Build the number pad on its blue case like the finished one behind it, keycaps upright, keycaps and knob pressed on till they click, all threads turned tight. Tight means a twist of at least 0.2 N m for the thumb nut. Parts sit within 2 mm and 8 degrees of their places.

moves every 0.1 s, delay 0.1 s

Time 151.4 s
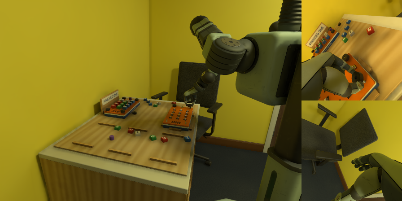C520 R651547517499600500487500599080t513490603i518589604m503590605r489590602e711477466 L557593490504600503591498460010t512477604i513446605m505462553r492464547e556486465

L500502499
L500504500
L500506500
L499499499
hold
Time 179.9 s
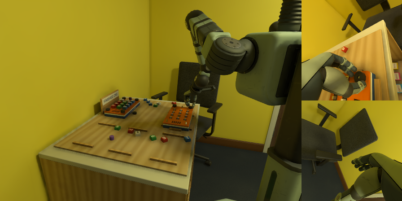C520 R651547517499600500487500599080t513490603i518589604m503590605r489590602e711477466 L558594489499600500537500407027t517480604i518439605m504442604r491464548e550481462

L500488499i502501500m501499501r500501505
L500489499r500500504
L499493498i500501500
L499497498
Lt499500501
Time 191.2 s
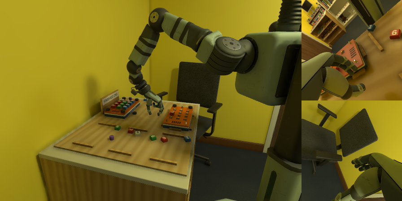C520 R651547517500600500487500599080t513490603i518589604m503590605r489590602e711478466 L502589448498600495400499504029t513482604i520440605m506440605r491466555e509482439

L453504467501482500500
L453504468502483500500
L453504467502483500500
L453505467502484500500
L454504468501486500500
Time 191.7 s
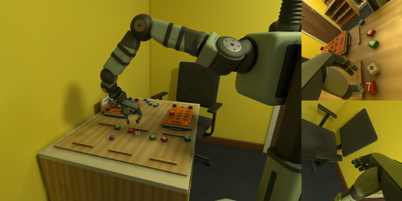C520 R651547517500600500487500599080t513490603i518589604m503590605r489590602e711478466 L476592431500600498404500472029t513482604i520440605m506440605r491466555e493490415

L456504470501488501500
L462503474501490501500
L471502479501493501500
L484501487
L495500495500499501500
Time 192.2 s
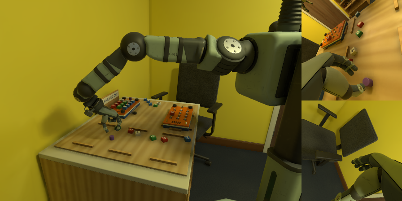C520 R651547517500600500487500599080t513490603i518589604m503590605r489590602e711478466 L456594417500600500411500454029t513482604i520440605m506440605r491466555e487506394

hold
hold
hold
hold
L502498500
hold
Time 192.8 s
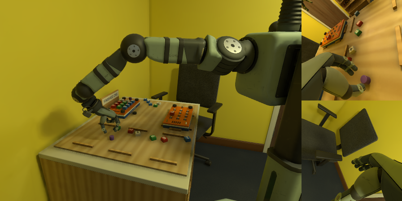C520 R651547517500600500487500599080t513490603i518589604m503590605r489590602e711478466 L455594417500600500411500454029t513482604i520440605m506440605r491466555e487507393

hold
L502499499
hold
hold
L501505499
L501512499
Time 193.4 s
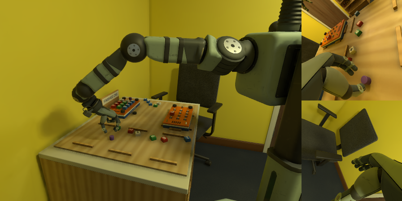C520 R651547517500600500487500599080t513490603i518589604m503590605r489590602e711478466 L456594417500600500411500454029t513482604i520440605m506440605r491466555e487507393

L501514499
L501512500500500500500
L501510500
L501508499
L501505499
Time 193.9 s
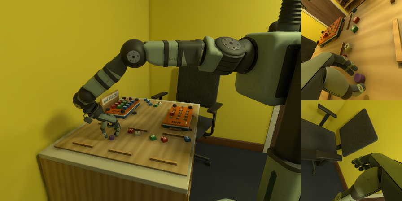C520 R651547517500600500487500599080t513490603i518589604m503590605r489590602e711478466 L456601417500600500411500454029t513482604i520440605m506440605r491466555e487511394

hold
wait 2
Lt500498500i500503500m500503500
Lt500496500i500505500m500504500
Li500505500m500504500
Lt500497500i500505500m500504500
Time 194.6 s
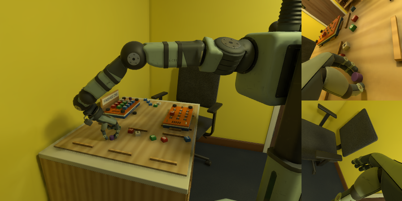C520 R651547517500600500487500599080t513490603i518589604m503590605r489590602e711478466 L456603417500600500411500454023t513479604i520443605m506443605r491466555e487513394

Lt500497500i500505500m500504500
Li500505500m500504500
Lt500497500i500505500m500504500
Lt500501500i500506500m500505500
Lt500499500i499501500m499500500
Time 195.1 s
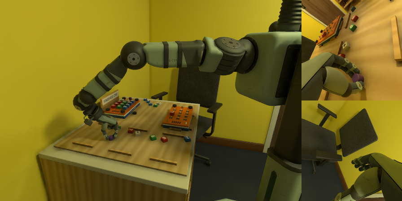C520 R651547517500600500487500599080t513490603i518589604m503590605r489590602e711478466 L456603417500600500411500454015t513477604i520450606m506448605r491466555e487513394

L503497501t501491498i499503498m499502498r500500499
L511490507500499500500t502482495i498505497m499505497r500500498
L521482516500497500500t501486496
L533482525500495500500i499507498m500506498r500500498
L543488533501493500500r500500498e508461523
